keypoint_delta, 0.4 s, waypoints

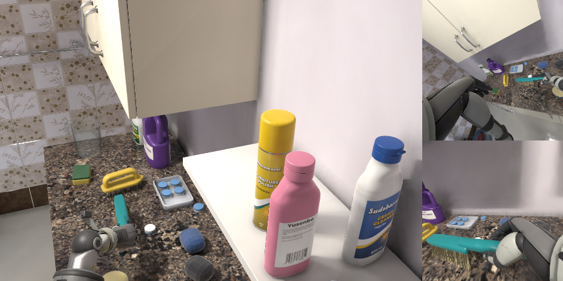R -245 882 977, -18 67 72, 95 -5 29, 16, tips 12 26 104, 16 54 105, 2 55 105, -11 47 102, -23 49 91. L -545 439 867, 0 100 0, -41 0 -91, 81, tips 13 10 103, 18 -89 104, 3 -89 105, -11 -90 102, -24 -88 86. Camera 1877, 0 50 86, 100 -1 0

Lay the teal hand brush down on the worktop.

R497521504502498499472500493t503526489i500480492m501491496r501500499l499501500 L500500500
